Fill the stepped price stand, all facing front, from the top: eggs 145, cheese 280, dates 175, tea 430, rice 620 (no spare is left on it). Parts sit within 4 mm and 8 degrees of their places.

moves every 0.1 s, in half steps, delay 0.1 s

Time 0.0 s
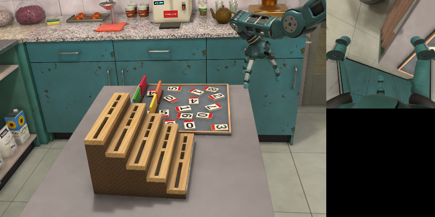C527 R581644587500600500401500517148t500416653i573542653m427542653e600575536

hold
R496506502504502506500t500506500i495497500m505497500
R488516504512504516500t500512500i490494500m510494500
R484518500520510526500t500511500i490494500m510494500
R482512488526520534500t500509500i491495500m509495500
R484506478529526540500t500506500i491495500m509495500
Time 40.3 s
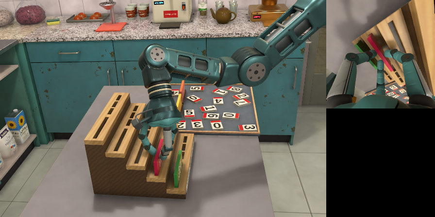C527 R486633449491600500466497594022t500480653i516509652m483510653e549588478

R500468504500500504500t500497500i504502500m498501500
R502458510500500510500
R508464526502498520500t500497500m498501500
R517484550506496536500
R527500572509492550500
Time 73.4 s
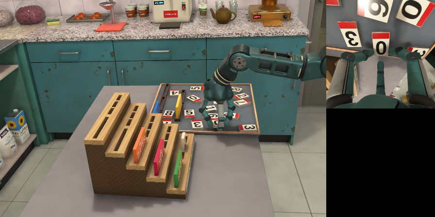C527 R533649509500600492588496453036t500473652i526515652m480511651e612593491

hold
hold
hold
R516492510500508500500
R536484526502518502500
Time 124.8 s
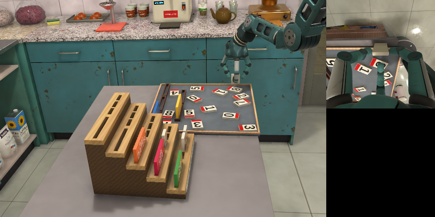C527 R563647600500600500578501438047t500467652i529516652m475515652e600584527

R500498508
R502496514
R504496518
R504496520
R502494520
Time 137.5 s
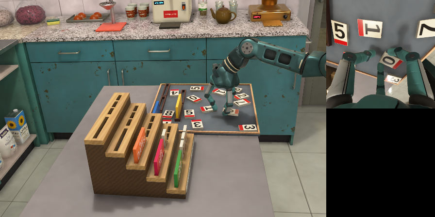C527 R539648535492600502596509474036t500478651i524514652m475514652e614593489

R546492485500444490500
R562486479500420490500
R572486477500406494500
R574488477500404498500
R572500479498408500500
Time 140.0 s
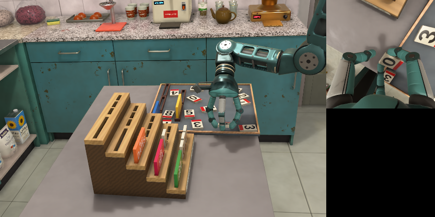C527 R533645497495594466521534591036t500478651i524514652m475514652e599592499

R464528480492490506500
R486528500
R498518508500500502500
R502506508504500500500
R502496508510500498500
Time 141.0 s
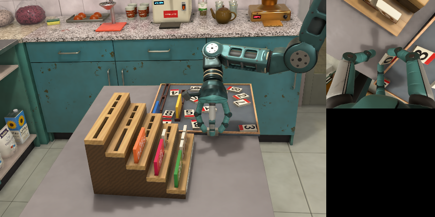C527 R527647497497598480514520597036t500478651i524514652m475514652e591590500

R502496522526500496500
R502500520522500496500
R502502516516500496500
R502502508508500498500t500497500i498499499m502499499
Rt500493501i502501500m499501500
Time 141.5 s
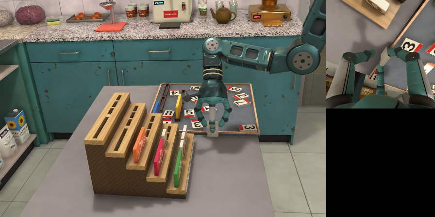C527 R527646502500600499514501599036t500478651i524514652m475514652e592590498

Rt500490501i504502500m496502500
Rt500492501i504502500m496502500
hold
R500500502
R502498508
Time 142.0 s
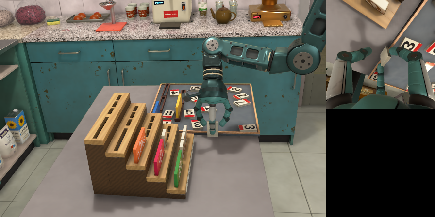C527 R527646503500600499515500599049t500467652i529516652m471517652e592590498

R502496514
R502496516502506500500
R502496512502514500500
R500498504500536500500
R500500498500558500500
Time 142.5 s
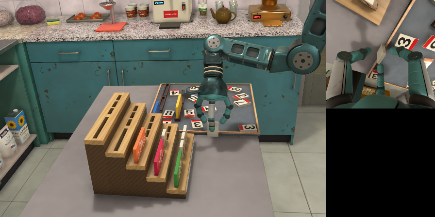C527 R528646506500600500523500597050t500467652i529517652m471517652e592590499

R500500494500574500500
R500500494500582500500
R500500494500582502500
R500500494500576502500
R500500496500558500500
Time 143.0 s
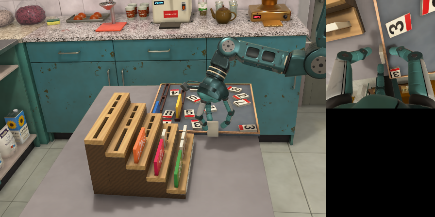C527 R528646505500600500582500558050t500467653i529517652m471517652e603593494

R498500496500536500500
R498500498500516500500
R500500500500504500500
hold
hold
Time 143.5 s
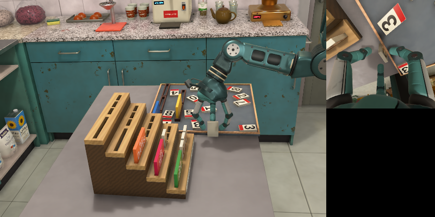C527 R527646504500600500593500537050t500467652i529517652m471517652e607593492

hold
hold
hold
hold
Rt500506500i496497500m505497500
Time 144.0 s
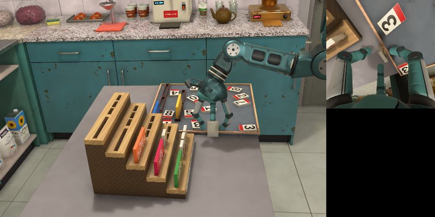C527 R527646504500600500593500537050t500467652i529517652m471517652e607593492

R502498500t500511500i491495500m509495500
Rt500512500i490494500m510494500
R502500502t500503499i497498499m503498499
R500502502t500506498i493496497m508496497
R500502502t500505500i497498500m503498500
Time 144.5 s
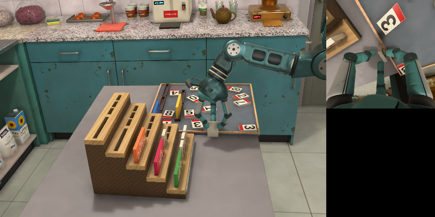C527 R528645504500600500593500537030t500477652i520512652m480512652e607593492

Rt500503501i498499501
R500500502t500503501i499499502m501499502
Rt500504501i497498501m503498501
Rt500505500i496498500m504498500
Rt500505500i495497500m505497500
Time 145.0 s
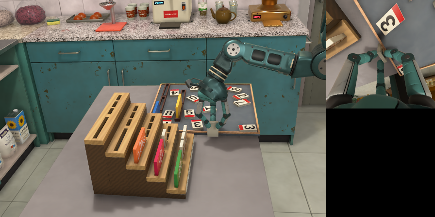C527 R528646505500600499593500537018t500485653i516509653m484509653e607593492

Rt500505500i495497500m505497500
Rt500501500i499500500m505497500
Rt500503498i496497497m503498498
Rt500506497i491495495m506496496
Rt500509496i487492493m509495494
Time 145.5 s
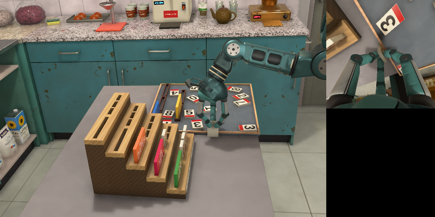C527 R528646505500600500593500537010t500489652i514508653m490506652e607593492

Rt500508496i487492493
R500498500i486492492m507497496
R500486500t500505497i488492493m505498497
R500470500502498500500m505498497
R496456498508490502500i487492493m505498497
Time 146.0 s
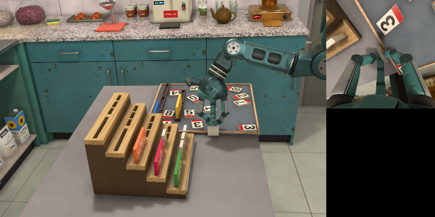C527 R528644505500600500593500537006t500491651i514508653m492505650e607593492

R492450496518478504500i487492493m505498497
R486462496534456506500i487492493m505499498
R480476494548434507500i487492493m505499498
R478486492554424507500i487491493m505499498
R478492492556424507500t501505498i487491493m506499498
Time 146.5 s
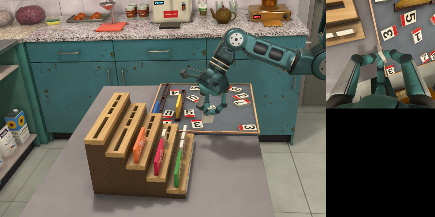C527 R524634504489595528571488569007t500491651i514508653m492505651e606593492

R478494492556422505500t501505498i487491493m506500498
R480494494556422503500t501505497i487491492m506500497
R480494496554422503500t501505497i487491492m505500497
R480494496554420501500t501505497i487491492m505500497
R480494494554422499500t501505497i487491492m505501498
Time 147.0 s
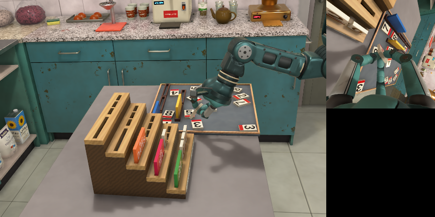C527 R517631503454572552511446584006t500491651i514508653m492505650e610593490

R478494494554420499500t501505498i487491493m505501499
R478494496554420497500t501505498i487491493m505501499
R478492496552420493500t501505497i487491492m505501498
R478492494550420489500t501505497i487490492m505501498
R476492492548418487500t501504498i487490492m505501499
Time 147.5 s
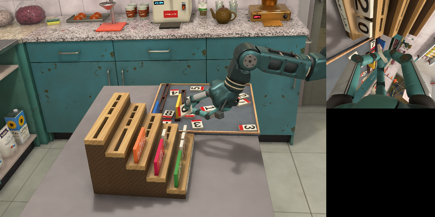C527 R510629501421551534460415534007t500491651i514508653m492505651e614593490

R476492492546418483500t501504498i487490492m505502499
R476490490544420477500t501504498i487490492m505502499
R476488490542420473500t501505498i487490492m505502498
R476486492540418473500t501505498i487490492m505502499
R476488494538416470500t501505498i487490492m505502499
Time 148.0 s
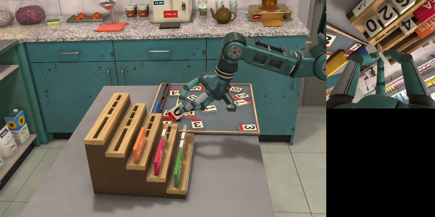C527 R504626498422562493446426459007t500491651i514508653m491505651e605593491

R474488494536416468500t501504498i487490492m505502499
R472488492536418466500t501504497i487490491m505502498
R468486494534418464500t501504497i487490491m505502498
R464486494534418462500t501505498i487490492m505503499
R462486494535418460500t501504498i487490492m505503499
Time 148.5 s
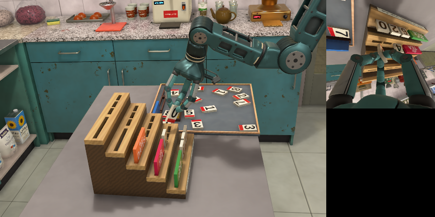C527 R496623496468590471489466407007t500491651i514508652m491505651e575585493

R464492494532420462500t501504498i487490492m505503499
R468502494528428466500t501504498i487490492m505503498
R482520496520452478500t501504498i487490492m505503498
R494530498510474490500t501504498i487490492m505503499
R502522500t501504498i487490492m505503499
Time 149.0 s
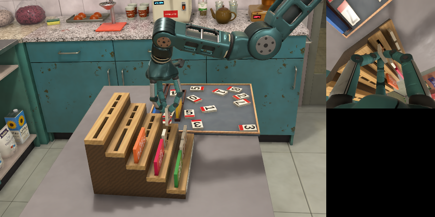C527 R490626495505599484533483407007t500491651i514508652m491505651e559574489

Rt501504498i487490492m505503499
R500502500t501504498i487490492m505503499
Rt501504498i487490492m505503499
Rt501504498i487490492m505503499
R500500500t501504498i487490492m505503498
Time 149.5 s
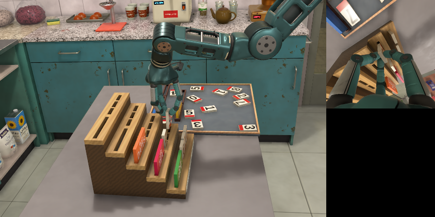C527 R490627495506599485535484408007t500491651i514508652m491505651e559574489

Rt501504498i487490492m505503498
Rt501504498i487490492m505503499
R502500500500498500500t501504498i487490492m505503499
R500504500502498500500t501504498i487490492m505503499
R500508500504496500500t501504498i487490492m505503499
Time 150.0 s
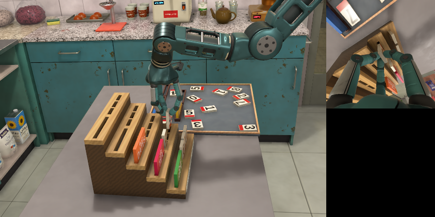C527 R491628495506599485536484408007t500491651i514508652m491505651e559574489

R500508500t501504498i487490492m505503499
R500508502t501504498i487490492m505503499
R500506504t501504498i487490492m505503499
R500504506t501504498i487490492m505503499
R502504506t501504498i487490492m505503499
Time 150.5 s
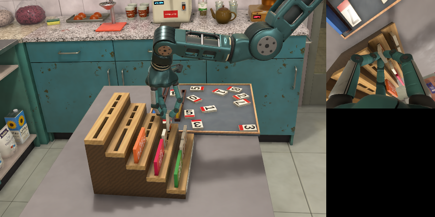C527 R490630495506599487537485408007t500491651i514508652m491505651e559574489

R502504504t501504498i487490492m505503499
R502508498506500498500t501504498i487490492m505503499
R500512494512500498500t501504498i487490492m505503499
R498508492514500498500t501504498i487489492m505503499
R498508492512500498500t501504498i487489492m505503499
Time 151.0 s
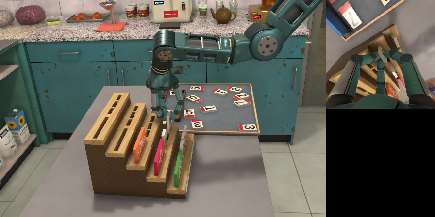C527 R491632495507599492537490408007t500491651i514508652m491505651e559574488

R498508492512500498500t501504498i487489492m505503499
R498506494510500498500t501504498i487489492m505503499
R500504496t501504498i487489492m505503499
R500502500502500500500t501504498i487489492m505503498
Rt501504498i487489492m505503498
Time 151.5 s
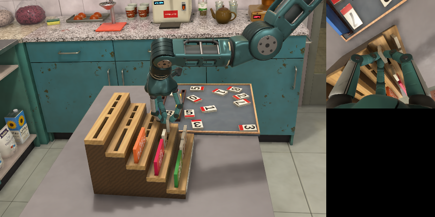C527 R490633494509600500537497407007t500491651i514508652m491505651e557573485

Rt501504498i487489492m505503499
Rt501504498i487489492m505503499
Rt501504498i487489492m505503499
Rt501503498i491493495m503502499
Rt500501500i498498499m501500500
Rt500499500i501500500m499500500
Rt500498500i501500500m498501500
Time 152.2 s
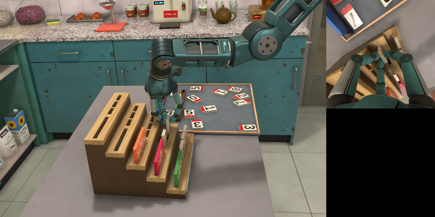C527 R490633494509600500537497407007t500491651i515508652m491505651e557573484

Rt500497500i501501500m498501500
Rt500497500i501501499m497502500
Rt500496500i503502499m496502500
hold
Rt500496501i501500500m497502501
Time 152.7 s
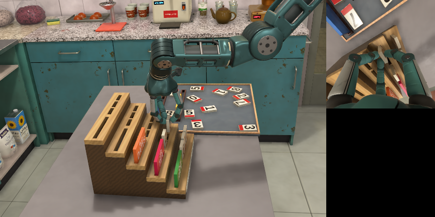C527 R490633494509600500537497407015t500487651i517510652m488507651e557573484

Rt500496501i499499500m497502501
R500496498
R500484498m498501501
R500470500498504500500
R502460506494512502500t500499500i499500501
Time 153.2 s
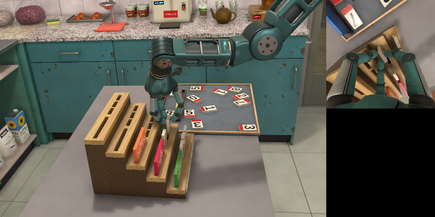C527 R490632494508600500537497407021t500482652i517510652m484509651e558573484

R504460512490526506500t500495501i503502501m495503501
R514476520478552512500t500489500i508505500m491505500
R522492528468572516500t500489500i510505500m490506500
R526504532466582518500t500492500
R528512530466584520500
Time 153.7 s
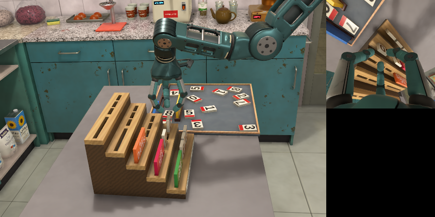C527 R493624497497598483501483401038t500472652i523514652m477513652e560575490

R530520526466586518500
R530526522466586516500
R528532520468586514500
R528534518470588510500
R524532516470588504500
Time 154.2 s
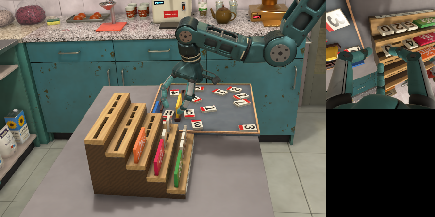C527 R499630504460587471438450440046t500469653i527516653m473515652e575584498

R522530514470588500500
R520528514470590494500
R518524512470590488500
R516522512470588482500
R514520514472586478500
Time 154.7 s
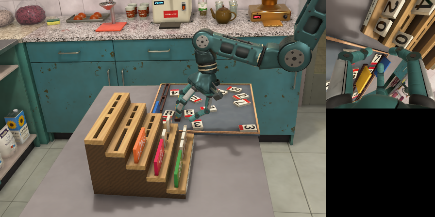C527 R505637508444582490418447521046t500469653i527516653m473515652e586588499

R512518512472584470500
R514516510470582464500
R518512512471578458500
R520510512471574454500
R524512512473570452500
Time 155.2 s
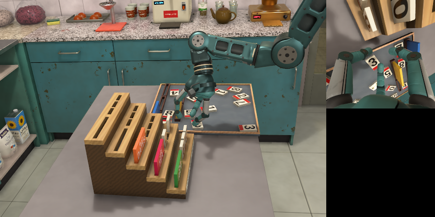C527 R510643511470595502452483586046t500469653i527516653m473515652e580586502

R524516508477560456500
R518526504484540472500
R510532502494520488500
R506520500
hold
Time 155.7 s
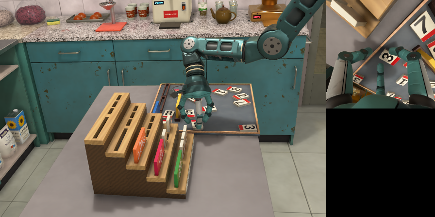C527 R516649513501600491495509599046t500469653i527516653m473515652e574582508

R500500500500500502500
hold
R500502500
R502510500
R504518500500502500500
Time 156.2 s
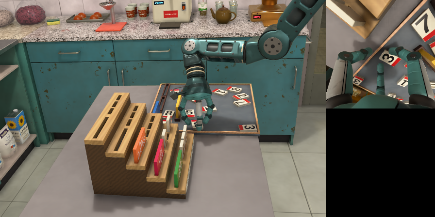C527 R516649513500600491495509600046t500469653i527516653m473515652e574582508

R502518500
R502516500
R500510500
R500506500t500504500i496498500m503498500
Rt500506500
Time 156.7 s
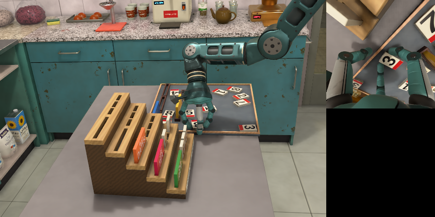C527 R516653513500600491496509600046t500469653i527515652m473515652e574582509

hold
Rt500501500i499500500m500500501
R502508498t500503499i495497499m504498499
Ri495497498
R502504498t500504498i494497498m505497498
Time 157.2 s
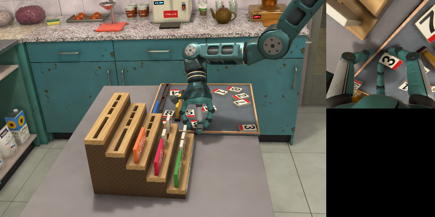C527 R516653513499600492496508600038t500475652i525514652m475514652e574582508

R500498498t500502499m505497499
R500490498
R500482500
R502480500
R502482500
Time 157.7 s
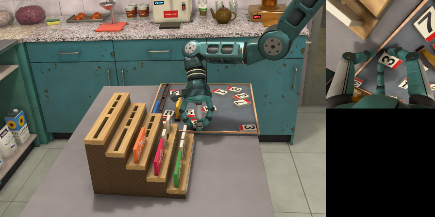C527 R516651513500600491496509600036t500478651i524514652m475514652e574582508

R500486500
hold
hold
hold
hold
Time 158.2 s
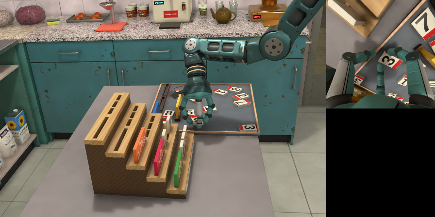C527 R516649513500600491496509600036t500478651i524514652m475514652e575582508

hold
hold
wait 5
R518496506500506500500
R540494513500514498500
R570492521500526498500
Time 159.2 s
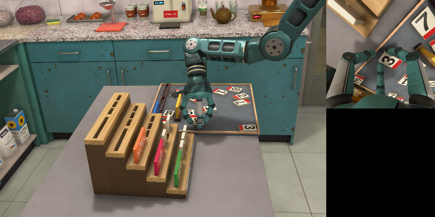C527 R518648513500600491498509600036t500478651i524514652m475514652e576583508

R598490529502538500500
R616490532502544500500
R622490532502548500500
R622492530504550498500
R616498528506548496500
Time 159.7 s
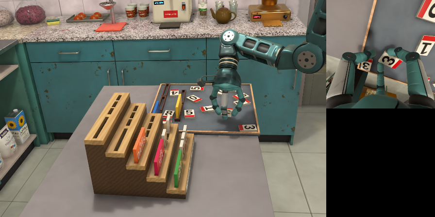C527 R544646521497600492533508594036t500478651i524514652m475514652e602592499

R594514521506540496500
R566528513504530496500
R534530506504516496500
R512526504
R502520502
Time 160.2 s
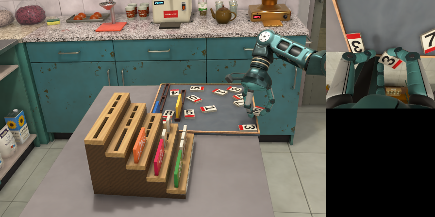C527 R566649526497600497562504579036t500478651i524514652m475514652e615593487

R498516500
R498512500500500500500
R500510500
hold
R500502500
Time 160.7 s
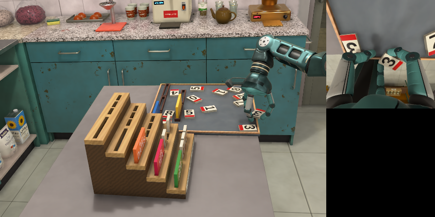C527 R566653526498600498562503579036t500478651i524514652m475514652e615593487

R500488500
R494476496498498500500
R474466480492490504500
R450462461486480508500
R427474441480470510500
